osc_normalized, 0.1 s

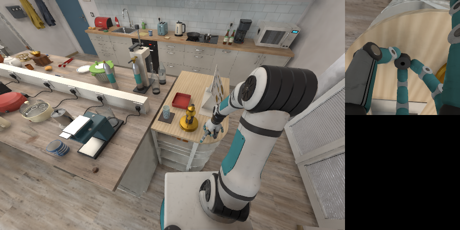R 463 -101 44, 4 0 -100, 91 40 4, 22, tips 0 -19 147, 94 -31 143, 12 16 147, -11 16 147, -93 -31 143. Base. Camera 20 184 777, 65 -2 -76, -2 -100 0

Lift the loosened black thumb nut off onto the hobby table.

[-0.005, -0.003, -0.045, 0.006, 0.023, -0.016, 0.91, 0.000, 0.000, 0.000, 0.000, 0.000, 0.000, 0.000, 0.000, 0.000, 0.000, 0.000, 0.000, 0.000, 0.000, 0.000, 0.000, 0.000, 0.000]
